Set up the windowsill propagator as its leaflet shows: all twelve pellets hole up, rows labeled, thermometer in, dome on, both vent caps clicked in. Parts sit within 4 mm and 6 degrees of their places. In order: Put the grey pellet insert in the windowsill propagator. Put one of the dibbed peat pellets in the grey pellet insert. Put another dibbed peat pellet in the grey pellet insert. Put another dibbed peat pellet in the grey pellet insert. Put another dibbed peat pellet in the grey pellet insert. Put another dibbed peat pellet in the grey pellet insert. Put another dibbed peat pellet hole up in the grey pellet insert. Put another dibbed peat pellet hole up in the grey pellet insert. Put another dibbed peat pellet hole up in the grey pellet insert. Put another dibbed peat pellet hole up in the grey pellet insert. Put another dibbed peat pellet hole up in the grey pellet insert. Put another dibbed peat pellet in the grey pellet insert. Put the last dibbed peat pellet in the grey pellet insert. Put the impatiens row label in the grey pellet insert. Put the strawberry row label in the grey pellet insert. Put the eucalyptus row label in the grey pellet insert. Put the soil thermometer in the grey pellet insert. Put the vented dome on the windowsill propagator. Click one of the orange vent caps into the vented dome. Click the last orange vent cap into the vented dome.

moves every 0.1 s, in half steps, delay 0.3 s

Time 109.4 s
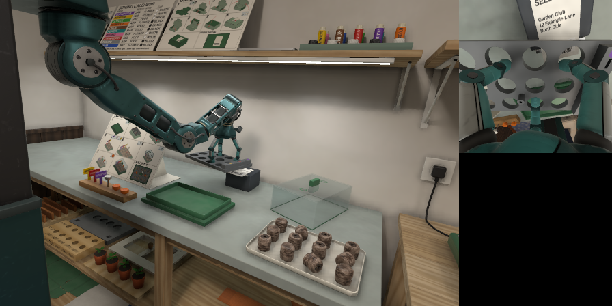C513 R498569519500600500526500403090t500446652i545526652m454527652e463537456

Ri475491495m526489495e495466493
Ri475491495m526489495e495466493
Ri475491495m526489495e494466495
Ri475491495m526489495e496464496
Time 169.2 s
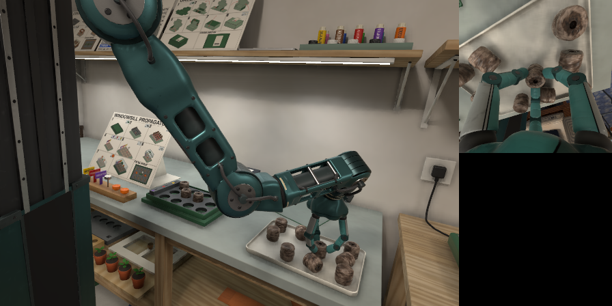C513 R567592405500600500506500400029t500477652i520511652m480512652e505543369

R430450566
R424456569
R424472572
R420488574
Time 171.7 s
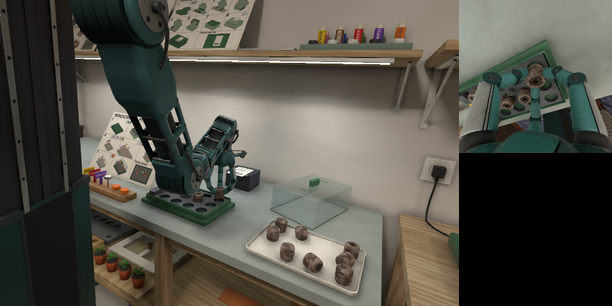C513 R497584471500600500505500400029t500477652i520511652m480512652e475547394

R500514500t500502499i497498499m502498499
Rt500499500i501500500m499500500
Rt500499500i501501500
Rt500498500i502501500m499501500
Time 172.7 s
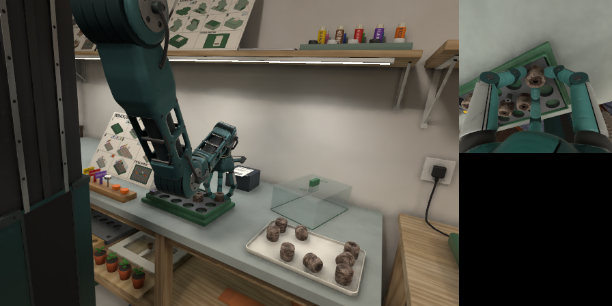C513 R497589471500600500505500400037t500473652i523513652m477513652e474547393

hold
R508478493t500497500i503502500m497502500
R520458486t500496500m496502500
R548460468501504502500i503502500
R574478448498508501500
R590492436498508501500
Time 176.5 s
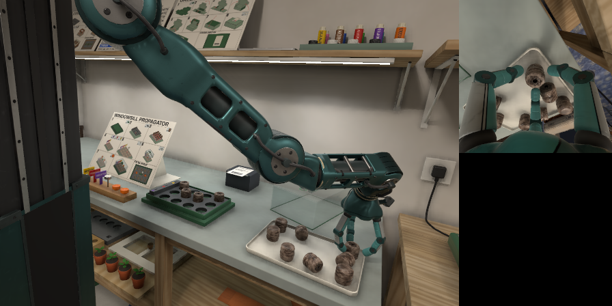C513 R590592407500600500480500402048t500468652i528516652m472516652e523526373

Rt500504499i494496498m506497498
Rt500503500i497498500m503498500
Ri496498500
Rt500503501m502499501
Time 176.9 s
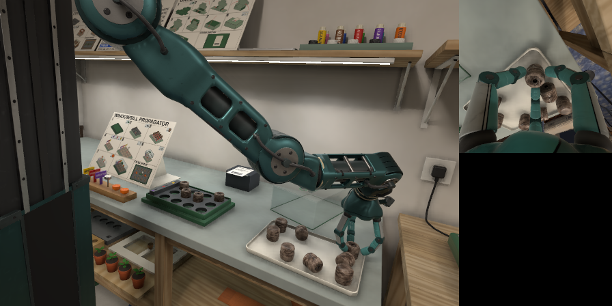C513 R590592407500600500480500402040t500472652i524514652m475514652e523526373

Rt500500501i499500500m501500500
Rt500503499i495497498m505497498
Rt500506497i491495496m509495496
Rt500508496i490494495m510494495
hold
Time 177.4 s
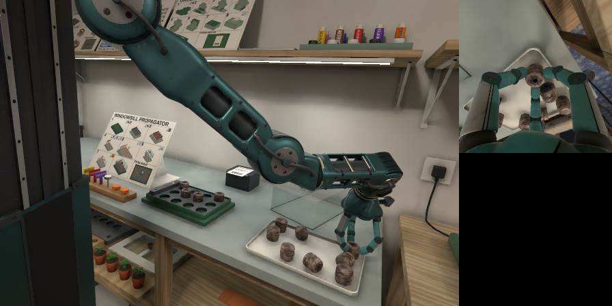C513 R590592407500600500480500402033t500475653i521512652m478512652e523526373

Ri491495496m509495496
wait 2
R489482509500498500500
R476462518500494500500
R450454533500486500500
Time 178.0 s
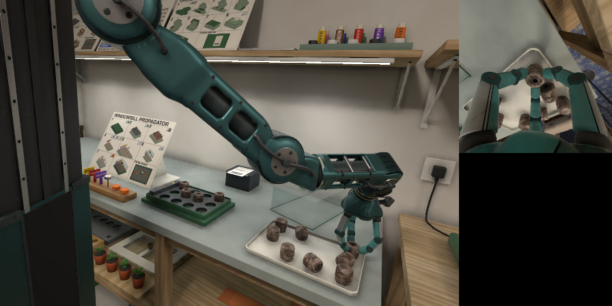C513 R590592407500600500480500402030t500476652i519511651m480512651e523526373

R428456548500480500500
R416460555500476500500
R416460558500476500500
R414466559499474503500
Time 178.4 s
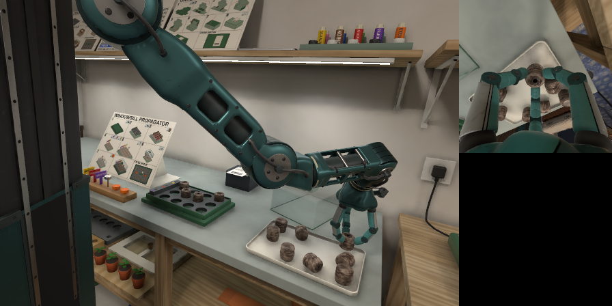C513 R585586411500600500485500401030t500476652i519511651m480512651e519530374

R412474560499472503500
R410482561499472503500
R409486562501470502500
R409490562501470502500
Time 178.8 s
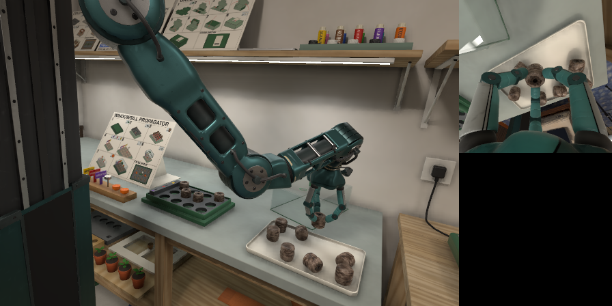C513 R568578423501600500502500400030t500476651i519511651m480512651e510537378

R410494561500470500500
R410496561498468501500
R410494561499468503500
R411494563501468502500
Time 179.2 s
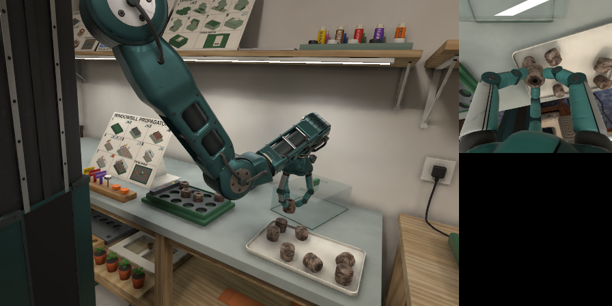C513 R549575435500600500523500403030t500476651i519511651m480512651e502541384

R409494562501468502500
R409494562500468500500
R410494561500468500500
R410494561501468502500
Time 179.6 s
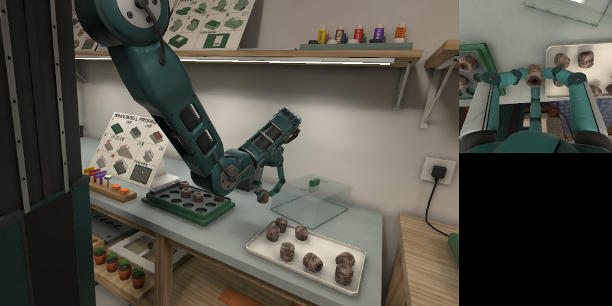C513 R530574448500600500545500411030t500476651i519511651m480512651e495542390

R410496561501468502500
R410500561501470502500
R410508561501470502500
R417524557501472502500
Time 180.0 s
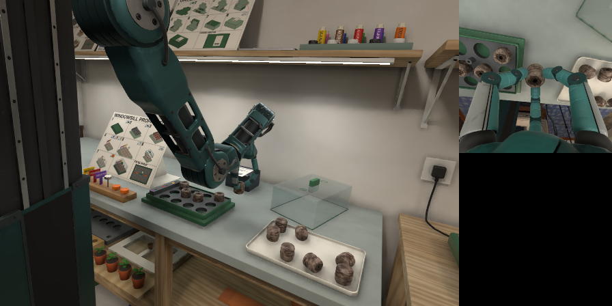C513 R511573461500600500564499423030t500477651i519511651m480512651e488541397

R427540549500476500500
R450548533502484499500
R473544518503490501500
R491528505
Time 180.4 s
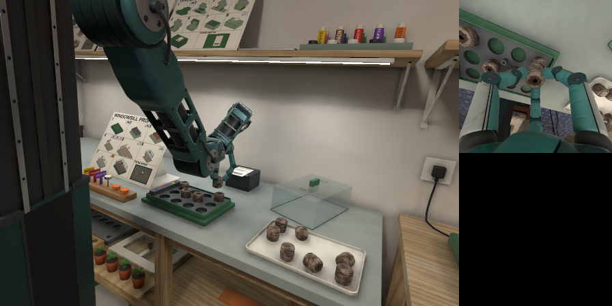C513 R493575473500600499579500439030t500477651i519511651m480512651e482538405

hold
hold
R500500500
Ri492494496m508494496
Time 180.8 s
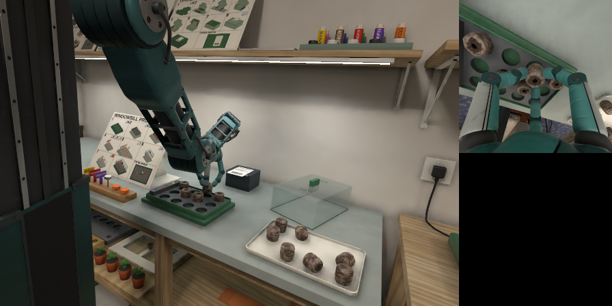C513 R486583478500600500584500446030t500477651i519511651m480512651e478537407

Ri492494496m508494496
Ri492494496m508494496
Ri492494496m508494496
Ri492494496m508494496
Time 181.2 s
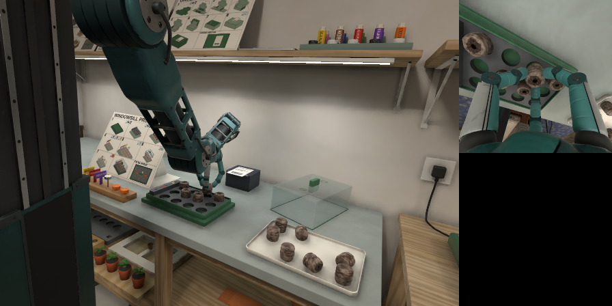C513 R486583478500600500584500446030t500477651i519511651m480512651e478537407

R499508498i492494496m508494496
R499518498i492494496m508494496
R499526498i492494496m508494496
R499524498t500505498i494495498m506495498
R500514500t500502499i498498499m502498499
Rt500499500i501500500m499500500
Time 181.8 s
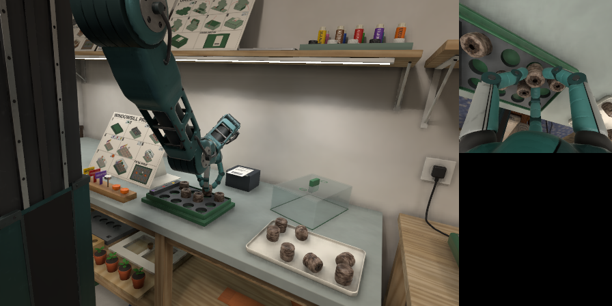C513 R486585478500600500584500446030t500477651i519511651m480512651e478538407

Rt500499500i501501500m499501500
Rt500498500i502501500m499501500
Rt500498500m499501500
hold
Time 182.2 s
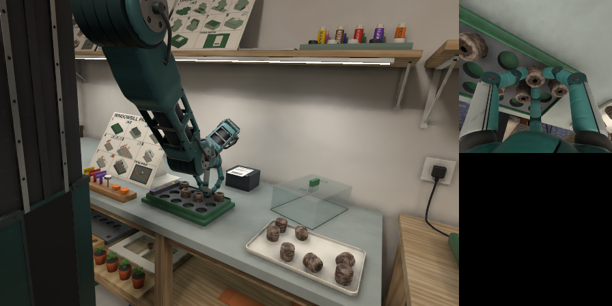C513 R486589478500600500584500446031t500476652i520511652m479512652e478538406

Ri502501500m499501500
Rt500499500i502501500m498501500
Ri502501500
Rt500498501
Ri501501501
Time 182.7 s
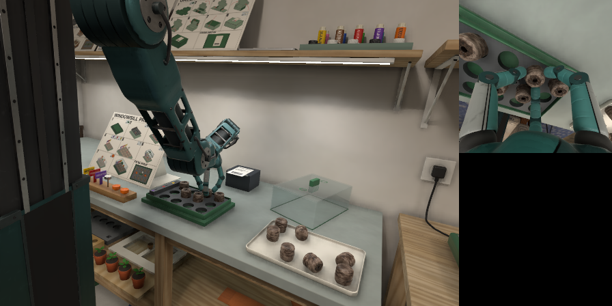C513 R486588478500600500584500446037t500473652i523513652m477513652e478538406

Rm499501501
R501496497t500497500i503502500m497502500
R505474493500502500500t500496500i504502500m495503501
R516456484504506502500i504502500m496502500
R542462460513514511500t500498500
R565486433519520517500
R578500416523524519500
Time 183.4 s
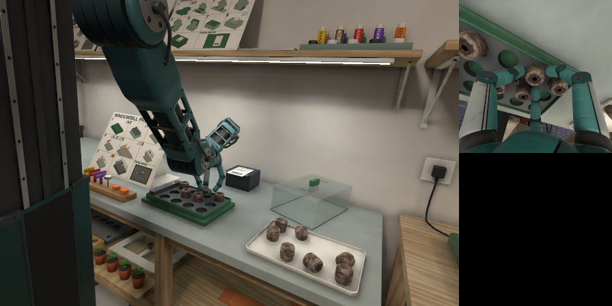C513 R486586477500600500584500445045t500469653i526515652m473515652e478538406

R580502415524526521500
R578502416524526521500
R579502417524526521500
R578504418525524520500
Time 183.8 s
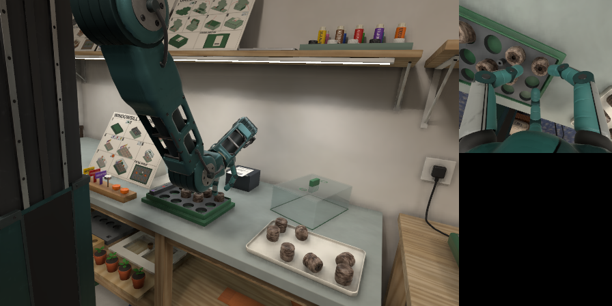C513 R497582466491599513575515436050t500467653i528516653m471517652e483545393

R579504417524526518500
R578504416523526519500
R578502418523524519500
R578502418523524519500
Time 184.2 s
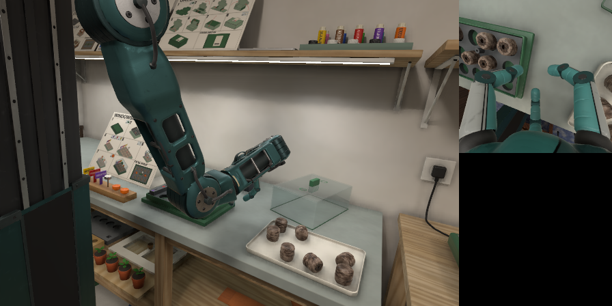C513 R511582451482593531561535429050t500467653i528516653m471517652e485551377

R573504423522524518500
R556514440517518513500
R535522464510512510500
R516518484
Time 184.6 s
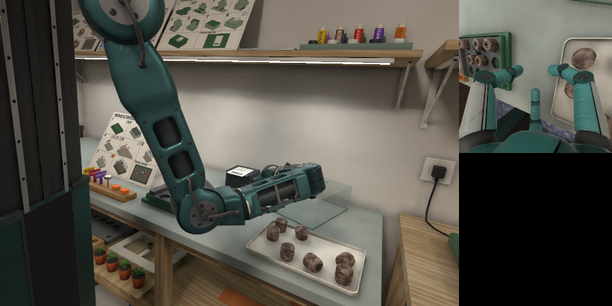C513 R529582433476582553539558428050t500467653i528516653m471517652e489552366

hold
hold
hold
hold
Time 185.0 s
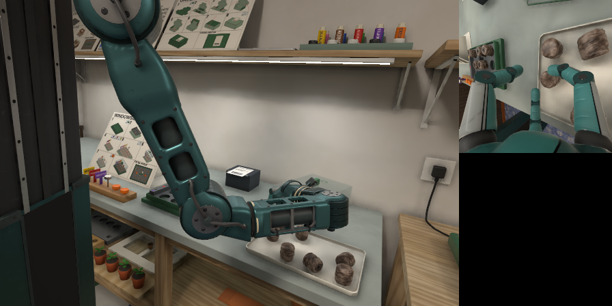C513 R538585424475574562527567431050t500467653i529516653m471517652e492551362

hold
R502512499
R503524498502502499500
R503528498
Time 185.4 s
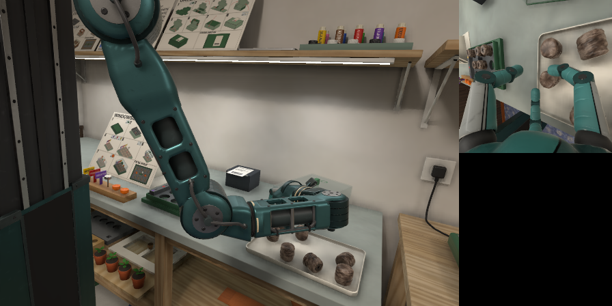C513 R538585424476575562527567430050t500467653i529516653m471517652e492551362

R500524500
R500514500
R500506500
hold
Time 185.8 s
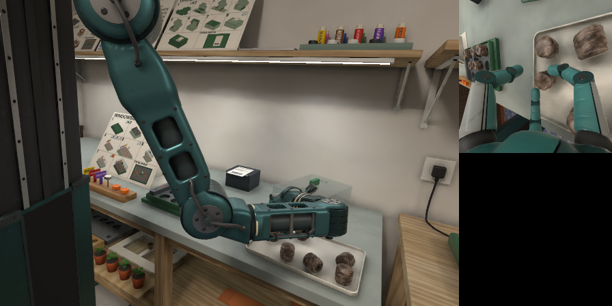C513 R538589424476574563527567431050t500467653i529516653m471517652e492551362

Rt500503500i497498500m502499500
Rt500505500i495497500m504498500
Rt500505500
Rt500505500i496498500m504498500
Rt500502499i497499499m502499499
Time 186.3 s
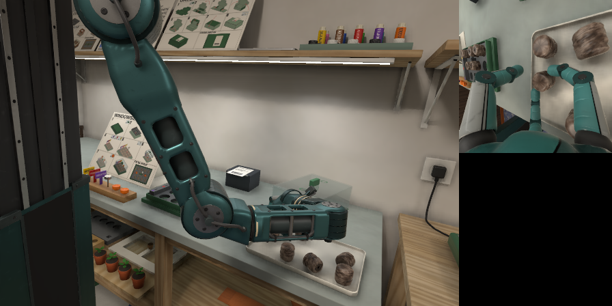C513 R539591424477574563527567431047t500468653i527516653m472516652e493551362

Rt500503499i496497498m504498498
hold
Rt500503500i495497499m505497499
Rt500502500
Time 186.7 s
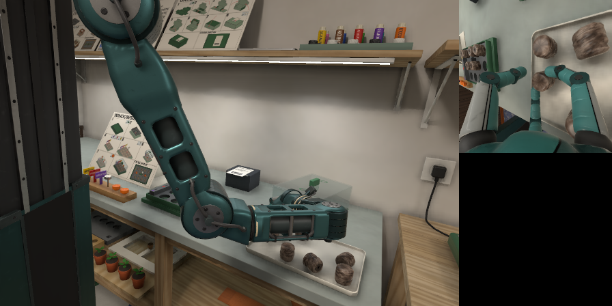C513 R538591424477574563527567431039t500474652i524514653m475515652e493551362

hold
Rt500498501i499500500m502499500
R500500500498500501500m503498500
R499494503492500498500
R500490504483500494500m504498499
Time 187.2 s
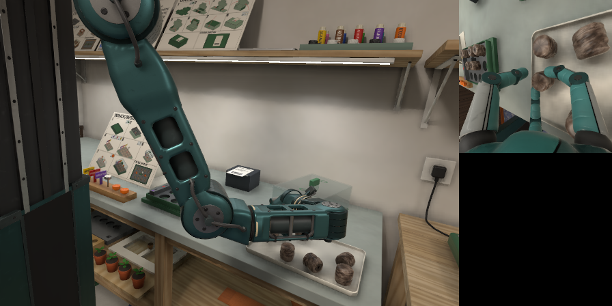C513 R538591424477574563527567431036t500477652i523513653m475514652e493551362

R499490503474502492500i498499499m504498499
R500494500471502489500i497498499m504497499
R502500499467504487500
R503502501464506486500m505497499
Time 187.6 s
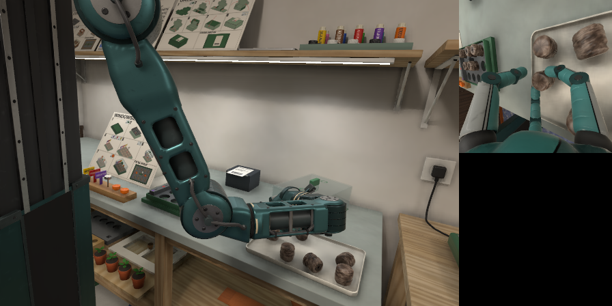C513 R539590424478578558528562427038t500475653i524514653m476514653e492551363

R503504501462506487500i496498499
R502504499462506487500
R503504498463506489500i495497498
R503504498463506489500m505497498
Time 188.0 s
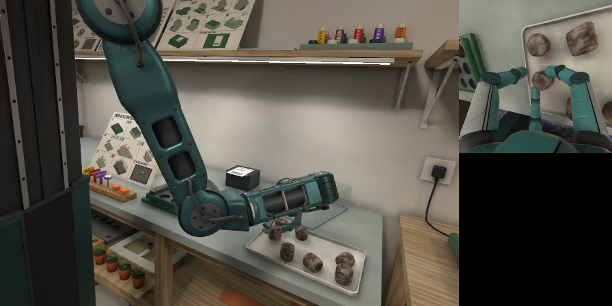C513 R539590424487591539530541414037t500475653i524514653m477514653e490551365

R504506500462506490500i494497498
R503506501464504490500
R500508504472504491500i494496498
R499512510483502494500
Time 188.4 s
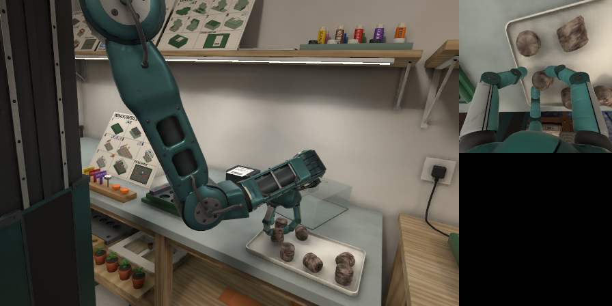C513 R540591423496599514529514405037t500475653i524514653m477513653e489551370

R495518519491502496500m505497498
R495524524t500497500i495497498m503498498
R496522516t500496500i497498498m501499498
Ri498499498m500500498
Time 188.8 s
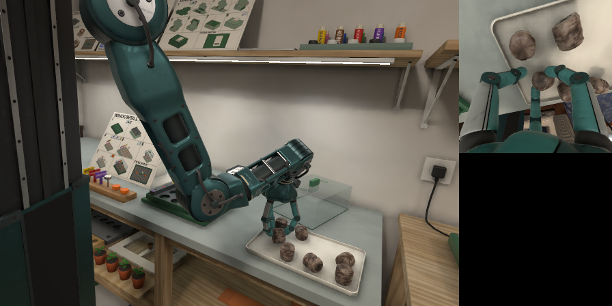C513 R540593423502600493526493404037t500475653i524514653m477513653e490549375

Ri499499499
Ri499500499m500500499
hold
Ri501500500
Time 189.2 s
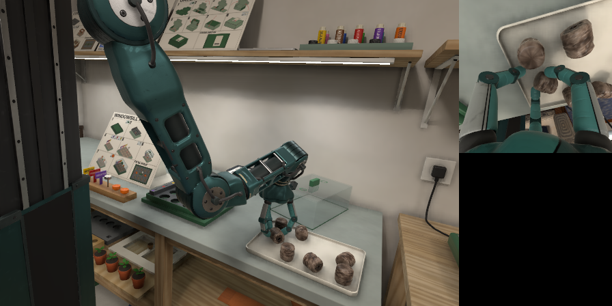C513 R540595426503600491525491404039t500471653i523513651m476514651e490549377

Rm500500501
Ri501500501
Rm500500501
Ri500500501m500500501
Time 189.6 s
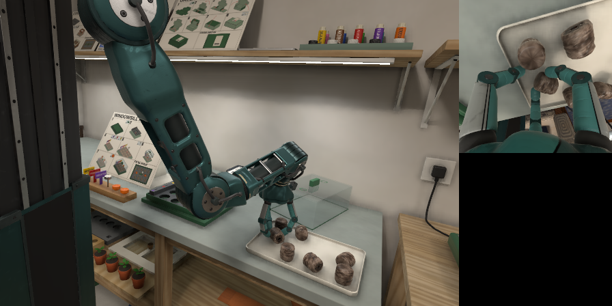C513 R540596426503600491525491404041t500471653i524514651m475514651e490549377

Ri500500501m499500501
R500498500501500502500t500498500i502501501m498501501
R501498497508500502500m498501500
R502498496516500504500t500498500i502501500m498501500
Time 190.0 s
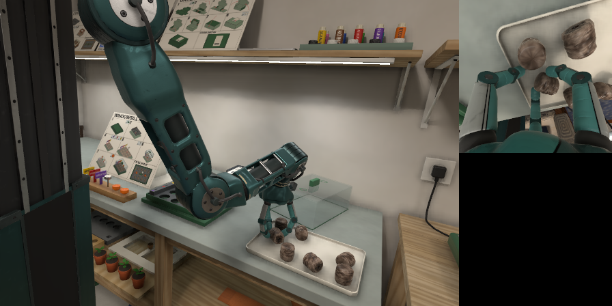C513 R540596426503600492525491404042t500471653i525514652m475515652e490549377

R502496492525500507500
R504494491530500508500
R503494489534500511500
R503496489536500510500
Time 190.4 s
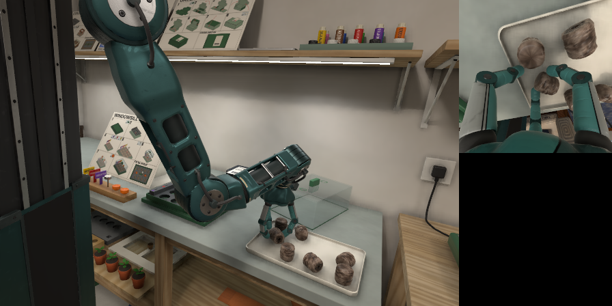C513 R540596426500600499526499403046t500469653i527515653m473516653e489550375

R503496489536500510500
R502498487536500510500
R502498487536500510500
R503498489537500509500
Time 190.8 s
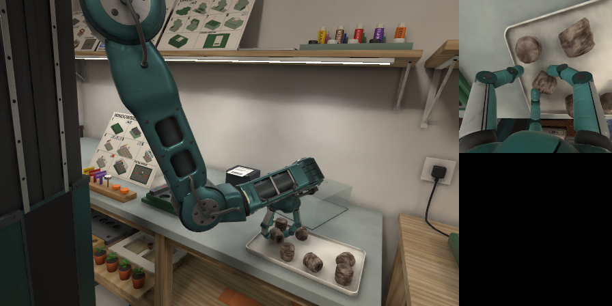C513 R540594425494597523525524406047t500468653i527516653m473516653e489551369

R503500489537500511500
R503500489537500511500
R505500488536500510500
R505502488536500510500
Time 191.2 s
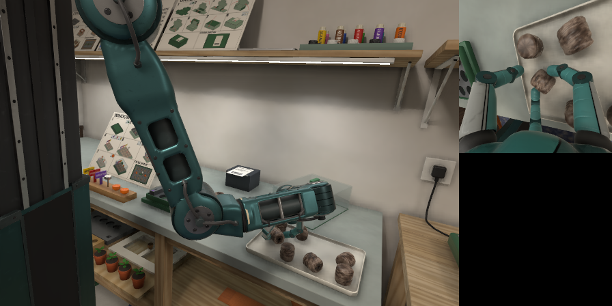C513 R540593423488587548523549416047t500468653i527516653m473516653e488552364

R502502487536500510500
R503502489536500510500
R503504489533500509500
R504502491530500508500
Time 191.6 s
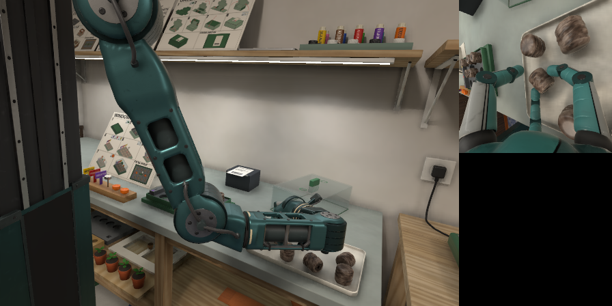C513 R541593421482571568518571432047t500468653i527516653m473516653e490552360

R500502493524498505500
R501500495516500504500
R501500497508500502500
hold
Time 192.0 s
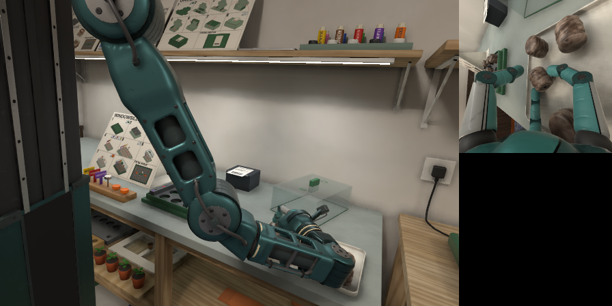C513 R542593419478552583513586450047t500468653i527516653m473516653e497549358

hold
hold
hold
R499500498498504501500
R501500497498508501500t500503500i497498500m503498500
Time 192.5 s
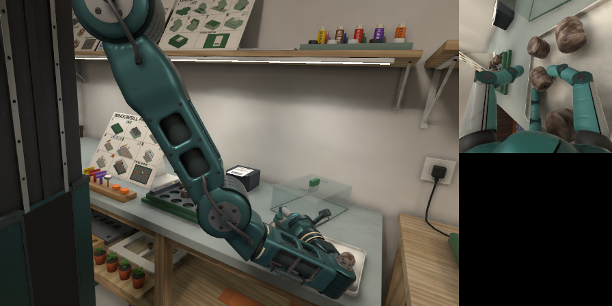C513 R542593419477547585512588455047t500468653i527516653m473516653e501547358

Rt500506500i495497500m505497500
R499500498
Rt500504499i495497499m504498499
Ri496497498m504498498
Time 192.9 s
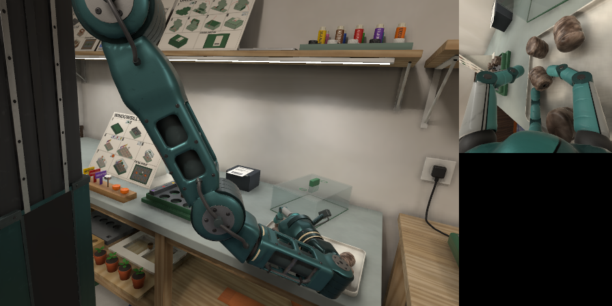C513 R542593419480547586510588454044t500470653i526515653m474515653e498548358

Rt500501500i498499499m502499499
Rt500499501m502499500
hold
Ri498499500m503498500
